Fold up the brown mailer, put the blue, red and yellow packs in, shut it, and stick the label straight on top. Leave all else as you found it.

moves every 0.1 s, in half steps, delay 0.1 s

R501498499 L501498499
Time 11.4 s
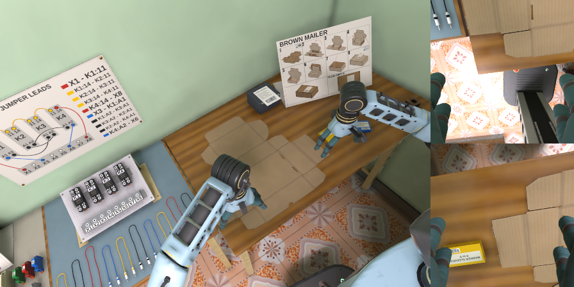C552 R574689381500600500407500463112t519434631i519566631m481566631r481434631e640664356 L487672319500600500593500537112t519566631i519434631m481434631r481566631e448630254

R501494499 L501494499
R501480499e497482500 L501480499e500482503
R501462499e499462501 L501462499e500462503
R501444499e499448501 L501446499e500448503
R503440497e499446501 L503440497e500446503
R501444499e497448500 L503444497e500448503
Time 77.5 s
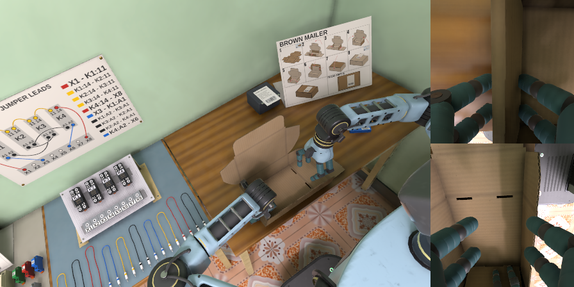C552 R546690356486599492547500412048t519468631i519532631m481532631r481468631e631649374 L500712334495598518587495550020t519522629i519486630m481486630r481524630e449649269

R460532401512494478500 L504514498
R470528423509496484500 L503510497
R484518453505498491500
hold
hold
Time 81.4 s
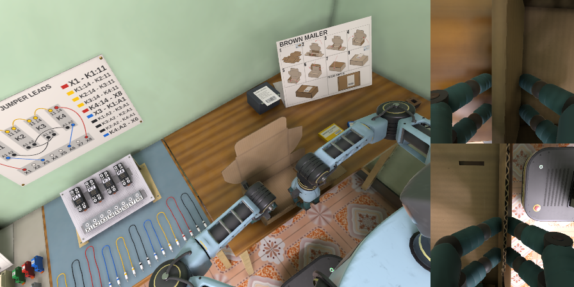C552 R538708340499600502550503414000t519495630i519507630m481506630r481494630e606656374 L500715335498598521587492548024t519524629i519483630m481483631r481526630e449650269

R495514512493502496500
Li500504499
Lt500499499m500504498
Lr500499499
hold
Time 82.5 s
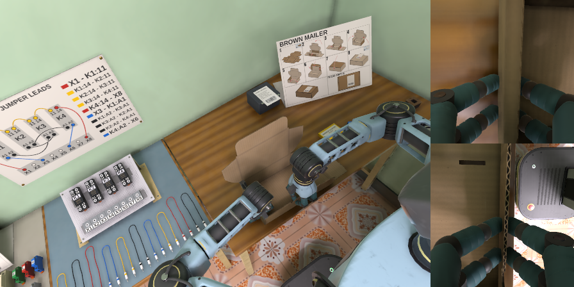C552 R537708341501600497550497413000t519495629i519508630m481506630r481494630e606656374 L499716336498598521588492547004t519512627i519492627m481491628r481511627e449651269

L500496500i500519489m500522487
L499498499m500521487
L499498499m500520488r500485493
L497498500i500518490r500484492
hold
L497498500t500493497i500517490
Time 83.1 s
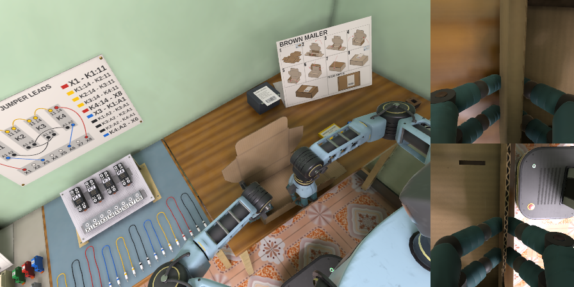C552 R537708341501600497549497413000t519495629i519508630m481506630r481494630e606656374 L498715335498598521588492546004t519513627i519493627m481492628r481512628e449650268

hold
L500502500496500507500
L500504500493498513500m500519489
L501508501491496516500
L501510501491496516500
L500510500493498513500
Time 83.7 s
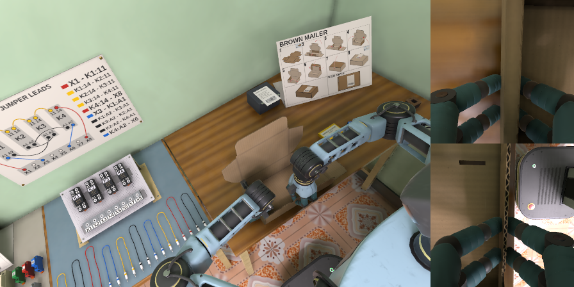C552 R537708341501600497549497413000t519495629i519508630m481506630r481494630e606656374 L498716335493598518588498548004t519513627i519493627m481493628r481512627e450650271

L500512500495498509500
hold
L500512500497500503500
hold
hold
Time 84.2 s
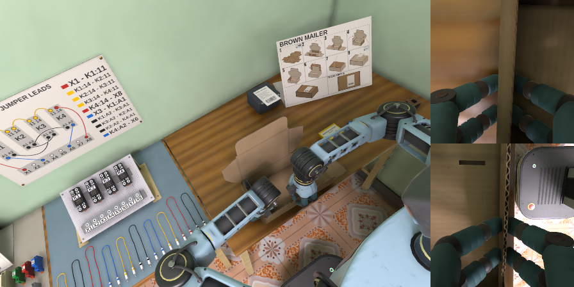C552 R537708341501600497549497413000t519495629i519507630m481506630r481494630e606656373 L498716335487598515587504549004t519513627i519493627m481493628r481512627e451651275

hold
L497508506501504496500t500497499i500509496m500510495r500492497
L496506510502506491500t500501500i500501500m500499500r500499500
L496500510502506491500t500502500i500498500m500498500r500502500
L498490509498504493500t500504500i500496500m500496500r500504500
L500464506493502493500e497478506
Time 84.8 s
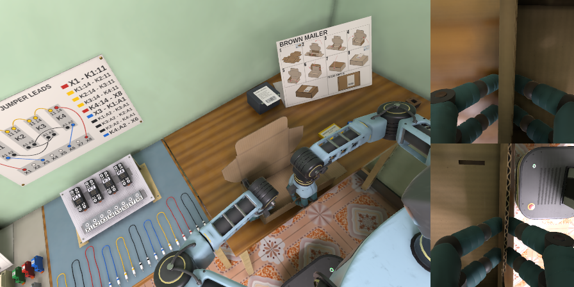C552 R537708341501600497549497413000t519495629i519508630m481506630r481494630e606656374 L498716336490598516588501547007t519514627i519491628m481491628r481514627e451651274

L500438503486500492500
L499418501481500491500t500501500
L497412503480500490500
L493422499483500489500r500497499
L488440495486500492500t500499500
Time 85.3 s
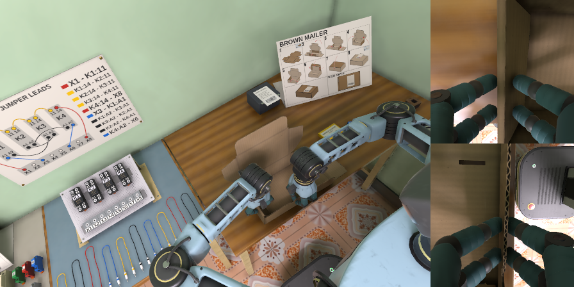C552 R537708341501600497549497413000t519495629i519508630m481506630r481494630e606656374 L498704337496600507589500546015t519518627i519487628m481487628r481519628e450645275

L481466491t500497500r500497500
L477488490t500499501i500494501m500494501r500500501
L480502490t500501501r500502501
L486508492t500503502i500493502m500493502r500503502
L491508495t500502501i500496501m500496501
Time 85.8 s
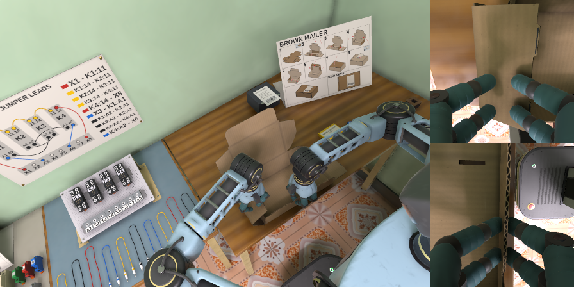C552 R537708341501600497549497413000t519495629i519508630m481506630r481494630e606656374 L494696335500600500589500546016t519517628i519485628m481484629r481516628e449642274

hold
Lt500501501
hold
Lt500502501r500502501
R500514500 L500502500t500508501i500494500m500494500r500508501
R500514503 L496498499504500493500t500515502i500489501m500489501r500515502
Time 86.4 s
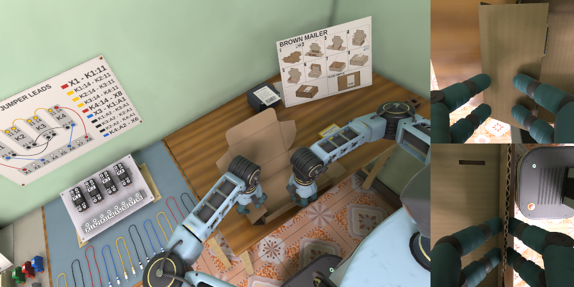C552 R537708341501600497549497413000t519495629i519508630m481506630r481494630e606656374 L493697335500600500589500546021t519518629i519481629m481480630r481518629e449642272

R499514504499502499500 L488494495509500487500t500518502i500489501r500518502
R500516506500504497500 L478498488520502475500t500516501i500492501m500492501r500512501
R500516506501506499500 L472506483528502466500t500509501r500504501
R500516506 L474522481539504452500t500499500r500499500
R500516506500504500500 L478534483547506440500t500494500
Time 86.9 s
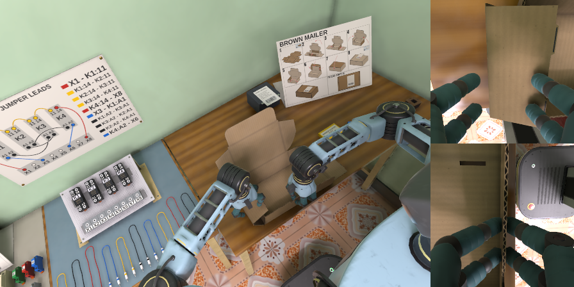C552 R537708342502600497548496412000t519495629i519507630m481507630r481494629e606656374 L490696333512599510588485545053t519538631i519470630m481469631r481534631e446643261

R500516506500504500500 L488542486555508428500i500499501r500498500
L497542492558510425500
L506532500555508431500
L516518509546508444500
L526506516530504465500r500498500
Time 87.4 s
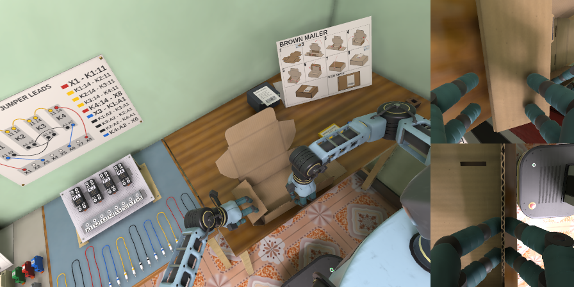C552 R536708342501600497546497411000t519495629i519507630m481507630r481494629e606656374 L489703331558571540569431523048t519532631i519468631m481468631r481533631e447647236

L533498520
L538494521501498501500
L541494521495498512500
L533496517492496514500e494492524
L523498513493498513500i500501499r500500501
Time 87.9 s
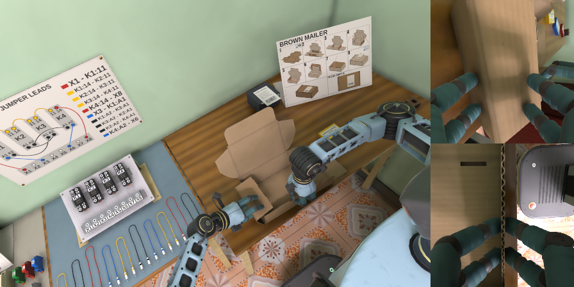C552 R536708342501600497546496411000t519495629i519507630m481507630r481494629e606656374 L496703335566558547560421513049t519532631i519467631m481468631r481532631e447650237

L514500508496498507500r500500501
Lr500501500
Lr500500499
Li500502500
hold
R501500501500500500500
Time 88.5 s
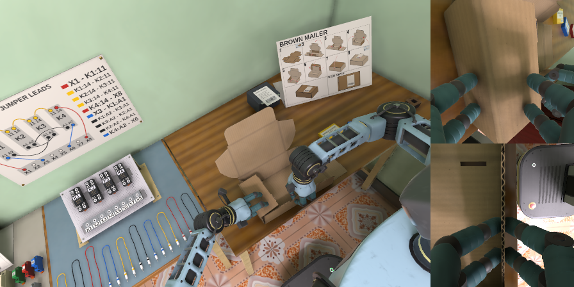C552 R536708342501600497546496411000t519495629i519507630m481507630r481494629e606656374 L498703336562563546564425516049t519532631i519467631m481468631r481532631e446648239

hold
hold
hold
hold
R503498500 Li500502501
R503498500500500500500
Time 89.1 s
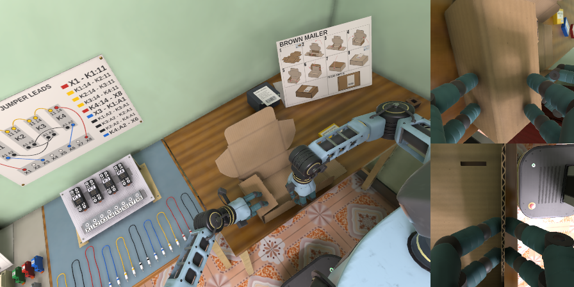C552 R536708342502600496547496412000t519494630i519507630m481507630r481494630e606656374 L498703336562563546564425516049t519532631i519468631m481468631r481532631e446648239

hold
R501500499
hold
Rt500511495i500483492m500484492r500516492 L503500500499500501500
Rt500500499i500499499m500499499r500501499 L501500501497500503500
Rt500497500i500502500m500502500r500498500 L503502503497500506500
Rt500496500i500504500m500504500r500496500 L503502503496500507500
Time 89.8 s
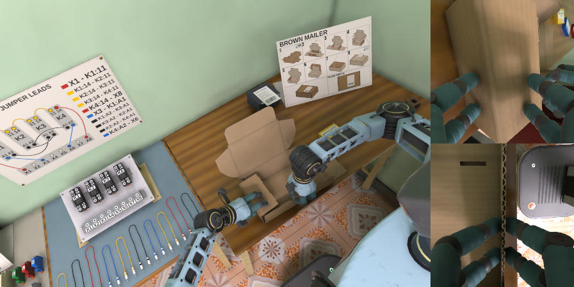C552 R536708342502600496547496412000t519494630i519508630m481507630r481493630e606656374 L498703336562564546564425517048t519532631i519468632m481468631r481532631e446648239

R503488500t500491500i500509500m500509500r500491500 Li500501499
R501464501500502500500t500478501i500524500m500524500r500477500 L504502501499498504500r500499501
R499428510501502501500t500479501i500521500m500523500r500479501
R492388523500502503500i500515500m500515500 Li500499500r500498501
R484364545499500507500i500506500e495430514 Lr500497500
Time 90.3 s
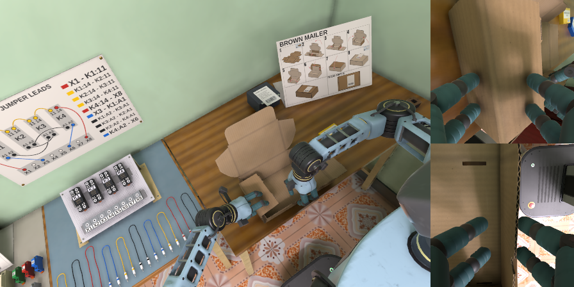C552 R536702343501600497546496411036t519474631i519527631m481526631r481475631e606654374 L499703337559567545567428519047t519532631i519469631m481468631r481534631e446648240

R472358569495500512500r500497500e501418514
R464362589494500516500t500499500e506420511 Lr500496500
R459366598494500519500
R459368601495502517500r500499500 Lr500496500
R459368601495502517500e484426496 Lr500496500
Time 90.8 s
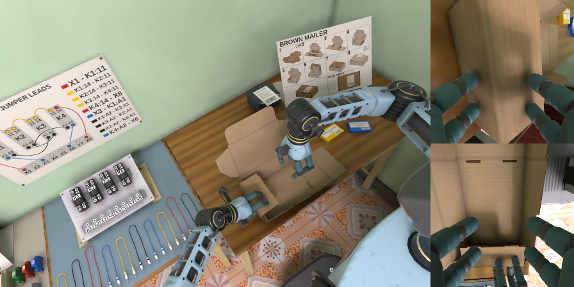C552 R530673358493600494546498411048t519468631i519532631m481532631r481468631e606639377 L499703337559567545567428519048t519532631i519468631m481468631r481534631e446648240

R454380607496502516500e473430491 Lr500495500
R446406621498500514500e451438485
R438446633499500510500
R431484640
R441524620 Lr500495499
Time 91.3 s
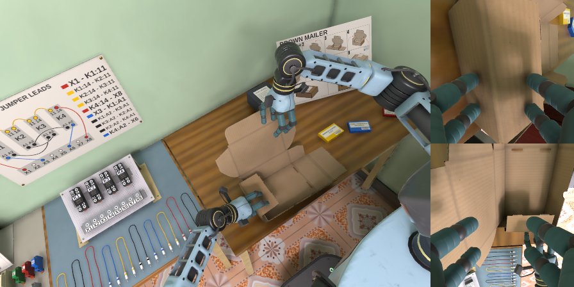C552 R518650382483598489546498411048t519468631i519532631m481532631r481468631e597625375 L499703337559567545567428519048t519532631i519468631m481468631r481533631e446648240

R464560578
R489570530 Lr500494499
R508552494 L503500500
R521518468
R530494449 Lr500494500
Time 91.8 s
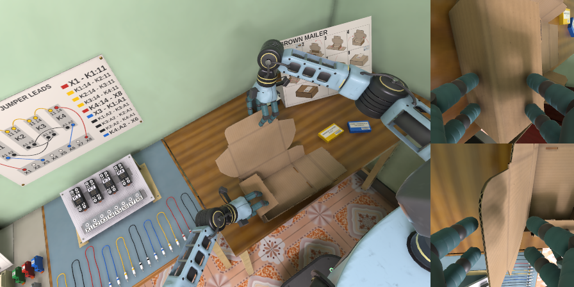C552 R511659397482598490546499411048t519468631i519532631m481532631r481468631e588627371 L499703337559566545567428519048t519532631i519468631m481468631r481533631e446648240

R533480438 Lr500494500
R535478432
R537480430 L503502500499500504500
R538482429r500501500 L504502501495500509500
R537486433 L506504500493498513500
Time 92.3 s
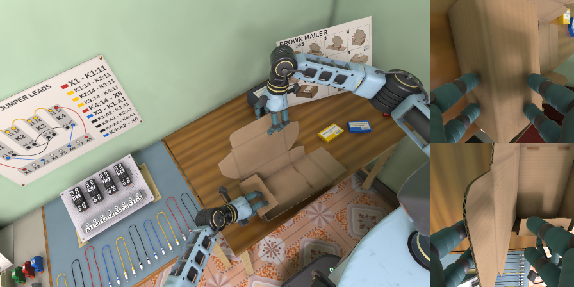C552 R517656385481598491545501411048t519468631i519532631m481532631r481467631e598628375 L499703337559567545567428519048t519532631i519468631m481468631r481532631e446648240

R533490441 L507504501491496519500
R528496452 L509508502490496520500
R520498464 L507508504488496522500
R515500475 L506508503491496519500
L503504503
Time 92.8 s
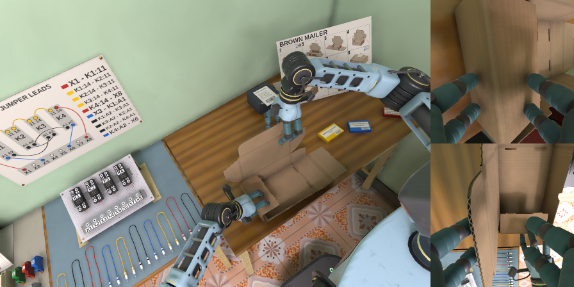C552 R523655373481598491545501411048t519468631i519532631m481532631r481468631e605629376 L500704337550576541574437525048t519532631i519468631m481468631r481532631e446647244

hold
hold
L500504500500500503500
Lr500493499
hold
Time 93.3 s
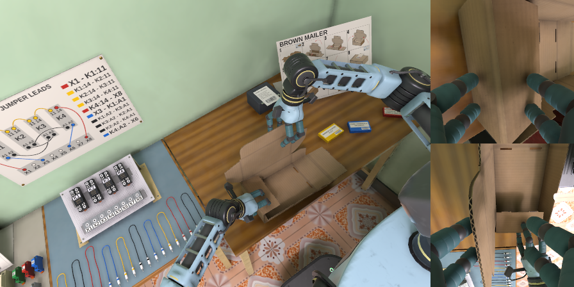C552 R524655371482598490546500411048t519468631i519532631m481532631r481468631e605629377 L500704337546579540577442527048t519532631i519468631m481468631r481533631e445647246

R501498499 L503506503497498506500t500495500i500505500m500505500r500498500
L507512507492496517500r500499500
L509518511487496526500t500495500i500505500m500505500r500500501
L509522511486494530500t500495500i500505500m500505500r500500501
L509530508482492538500t500501500i500505500m500505500r500499500
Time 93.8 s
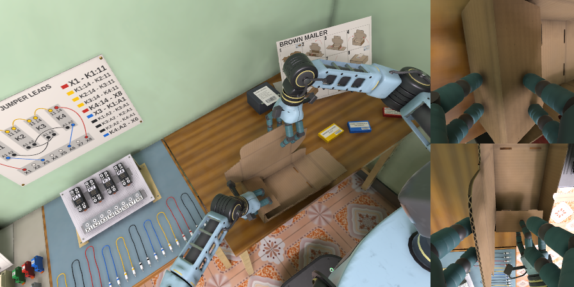C552 R524654371482598490546500411048t519468631i519532631m481532631r481468631e605629377 L500705338539584537581450530040t519528631i519473631m481472631r481538631e445647249

L507544507477490546500i500505500m500505500r500499500
L506554505472488551500t500497500i500504499m500504499r500494500
L503560506472488551500t500490499i500508498m500508498r500487500
L499502504500500500500
L497504506502502491500
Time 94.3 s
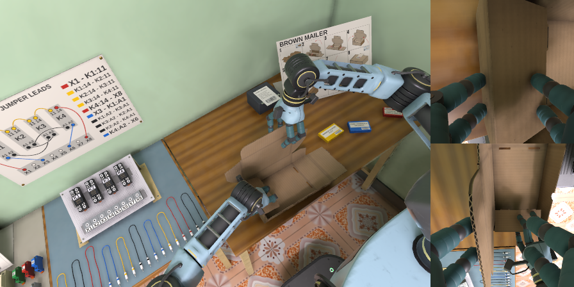C552 R524654370481598491546500411049t519468631i519532631m481532631r481468631e605629377 L501706339514594530588475540044t519536630i519476631m481476631r481546628e447647262

hold
hold
L504506498496500507500
hold
Lt500495500i500505499m500506499r500493501
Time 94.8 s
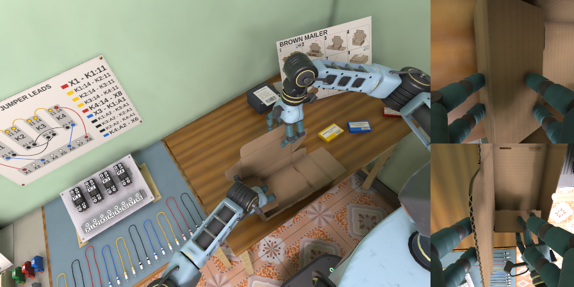C552 R524654371482598490545500411049t519468631i519532631m481532631r481468631e605629377 L501706340520593532587468538040t519531631i519475631m481475631r481542630e446648260

L501510499t500499500i500502500m500502500r500499500
L501512499t500501500i500501500m500501500r500501500
R501498501 L501516499r500499500
R501488501 Lt500499500
R500470503 Lt499497500i500504499m500504499r500493501
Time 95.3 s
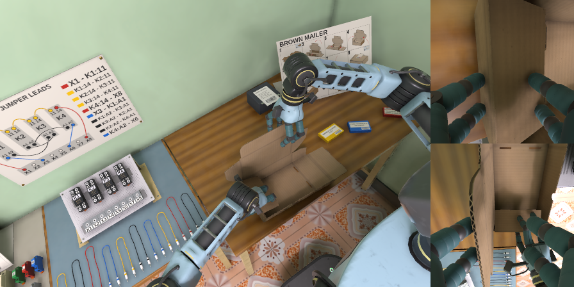C552 R524654371482598490546500411049t519468631i519532631m481532631r481468631e605629377 L501706340520593532587468538043t519534631i519475631m481474631r481544630e446648260

R500450503 Lt499493500i500509498m500509498r500488501
R500434503e491452492 L503514497
R505432491501500499500e497440489
R517452464503500494500e508436488
R534480431505500488500e515456492
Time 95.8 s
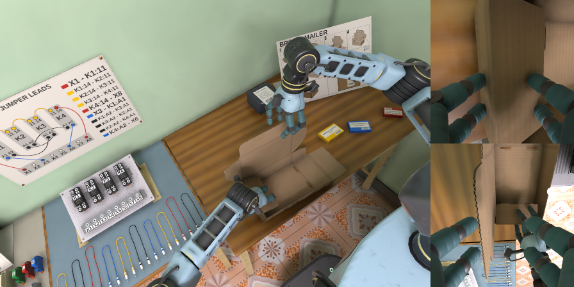C552 R524643371482598491546500411049t519468631i519532631m481532631r481468631e604622375 L501706340520592532587468538041t519533631i519476631m481476631r481543630e446647260

R549504399509502484500e520466493
R555532387509502481500e520470493
R548572397508502483500e517490499
R539608419505500486500e510516507
R531634439502500489500e503538511
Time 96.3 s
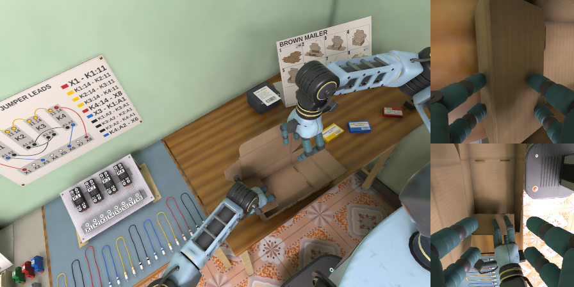C552 R533648351493600498544501410048t519468631i519532631m481532631r481468631e607614374 L501706340520592532587468538041t519533631i519477631m481476631r481543630e446648260

R526644451502500491500
R524648457501500493500
R520642461501500496500
R516634468501500496500
R512620478
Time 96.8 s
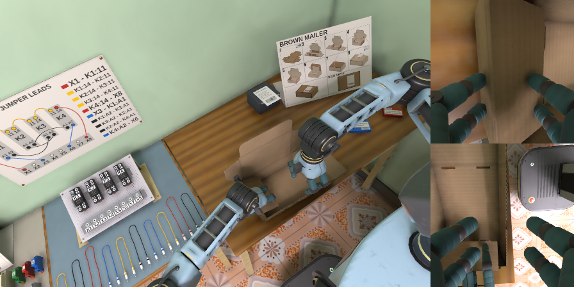C552 R538679341499600500544500410048t519468631i519532631m481532631r481468631e607623376 L501706340520593532587468538041t519533631i519477631m481476631r481543630e446648260

R508600488
R504572496
R503540500
hold
hold
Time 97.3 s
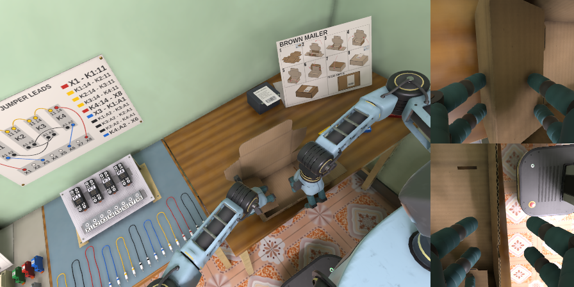C552 R539697339500600500544500410048t519468631i519532631m481532631r481468631e605632377 L501706340520593532587468538040t519533631i519477631m481476631r481543630e446648260

hold
R500512503504500501500t500503500i500497500m500497500r500504500
R499526504509500505500t500505500i500495500m500495500r500505500
R497542506513500507500r500505500
R496546507514500508500t500505500i500495500m500495500r500505500
R497542506514500508500t500505500i500495500m500496500r500505500
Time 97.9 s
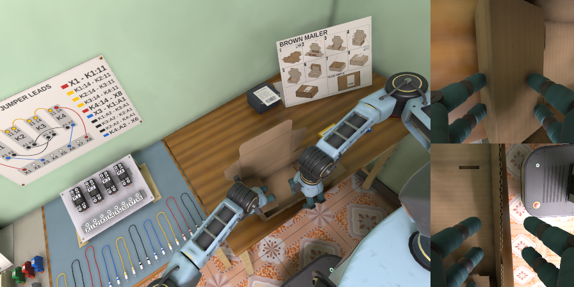C552 R539701340498600504544505410041t519472631i519529631m481529631r481471631e604634377 L501706340520593532587468538040t519533631i519477631m481476631r481543630e446648260

R499530504512500505500t500505500i500495500m500496500r500505500
R500518503507500504500t500505500i500495500m500496500r500505500
Rt500505500i500495500m500496500r500505500
R501504501t500505500i500495500m500496500r500505500
Rt500505500i500495500m500496500r500505500
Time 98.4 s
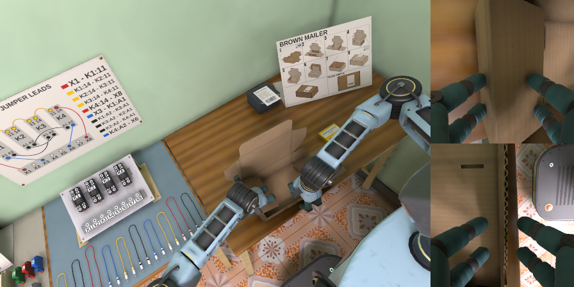C552 R538707341494599512544513411027t519479631i519522631m481523631r481478631e603636376 L501706340520593532587468538040t519533631i519477631m481476631r481543630e446648260

Rt500505500i500495500m500496500r500505500
Rt500505500i500495500m500496500r500505500
R503502500t500505500i500495500m500496500r500505500
Rt500505500i500495500m500496500r500505500
Rt500505500i500495500m500496500r500505500
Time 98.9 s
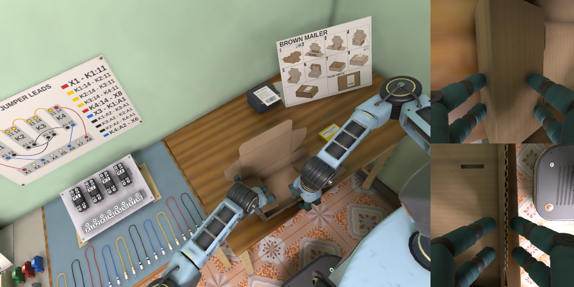C552 R538707341494599512544513411012t519487631i519515631m481518631r481485631e603636376 L501706340520593532587468538040t519533631i519477631m481476631r481543630e446648260

Rt500505500i500495500m500501500r500505500
Rt500505500i500495500r500505500
Rt500505500i500495500r500505500
R500504500t499500500i500500499r500505500
R500510500t500507496i500489494m500488496r500510494
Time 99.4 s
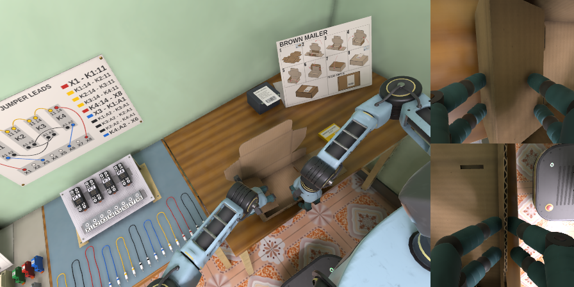C552 R538707341494599512544513411000t519493631i519510631m481517631r481492631e603636376 L501706340520593532587468538040t519533631i519477631m481476631r481543630e446648260

R500514500t500514492i500477487m500477490r500520488 L506512500
R501514499t500519488i500469481m500470484r500527481
Rm500477487r500525483 L507512501
Rt500517490m500478488 L509514502
Ri500472483m500479488 Lt500495499
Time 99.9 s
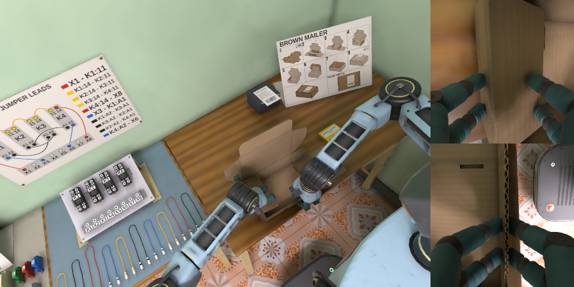C552 R538708341494599512544514411000t518495629i519508630m481509628r481496629e603637376 L501706340520593532587468538040t519533631i519476631m481476631r481543630e446648260

hold
Li500508498m500508498r500491500
Ri500471482r500524484 Lt500496500r500492501
Li500507498m500507498
hold
R503512497 L510514501499504501500i500508498m500509498r500491500
L510512501499506499500i500509498r500490500
R503514497 L508512500504508490500
Ri500472482m500478487r500525483 L507510498508508480500
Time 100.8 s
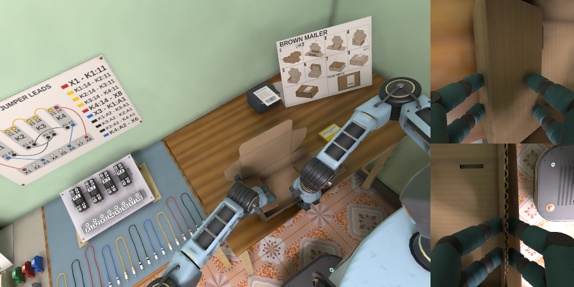C552 R538708341494599512543514411000t519495629i519508630m481509628r481496629e603637376 L501706340521592532587468537040t519531631i519475631m481474631r481542630e446648260

L506508497513510471500
L504508496515510463500
L504506496519510458500i500507499m500507499r500494500
L504506496519510458500t499500500i500505500m500505500r500497500
L504504498518508462500i500504500m500503500r500499500
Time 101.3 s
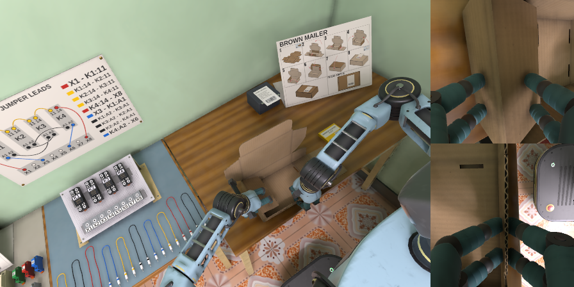C552 R538708341494599512544514411000t519495629i519508630m481509628r481496629e603637376 L500706339541583538581448528038t519530631i519476630m481476630r481538631e446649250

L504504498516508468500t500502500i500503500m500502500r500501500
L507504501510504477500i500502500
Lt500502500m500501500
L511504502503502494500m500501501
Lt500500501i500493501m500493501r500491500
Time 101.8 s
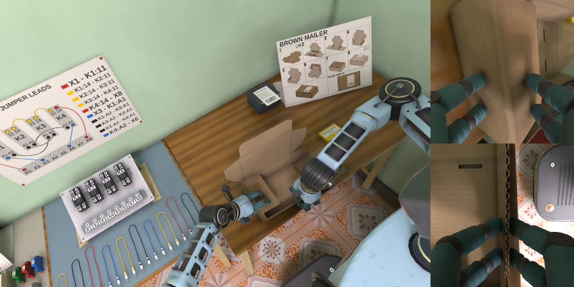C552 R538709341494599512544514411000t519496629i519508630m481509628r481496629e603637376 L499706339557569544570431519040t519531631i519476630m481476630r481540631e446650244

Li500492501m500492501r500489500
Lt500499500i500491501m500491501r500488500
Lr500489500
Li500497501m500497501r500489500
hold
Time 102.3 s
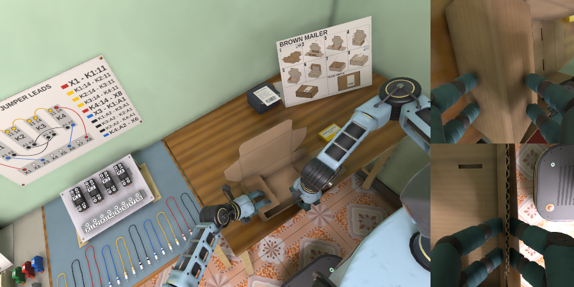C552 R538709341494599512544514411000t519496629i519508630m481509628r481496629e603637376 L500706339558569544569430518048t519531631i519467631m481467631r481534631e446650244

R501500501500500500500 L501500501i500500501r500490499
Li500502500m500501500
Li500503500m500502500
Lm500503500r500491499
Li500504500m500504500r500491499
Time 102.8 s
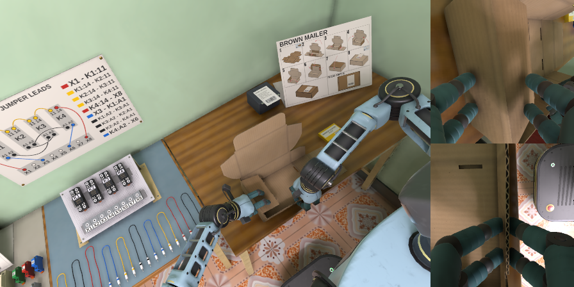C552 R538708341494599512543514411000t518496629i519508630m481509628r481496629e603637376 L500706339559568543569430518050t519531631i519465632m481465632r481532631e446650244

Li500505500m500505500
R501504499 Li500506500
R501508499 L503506500501500499500m500505499
R503514500 L503508500503500497500i500507499m500506499
R503514500497498500500 Lm500506499
L503506500503500500500i500507499m500506499
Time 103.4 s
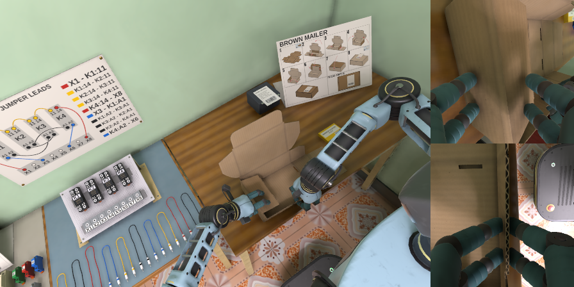C552 R538709341494599513543514411000t518495629i519508630m481509628r481496629e603637376 L500706339559568544568429518048t519531631i519466632m481467631r481532631e446650244

Lr500490498
Li500506499r500489498
Li500506499m500505499
L504502498497500500500i500507499r500488498
R501512501496498499500 L504498493487500496500m500505500
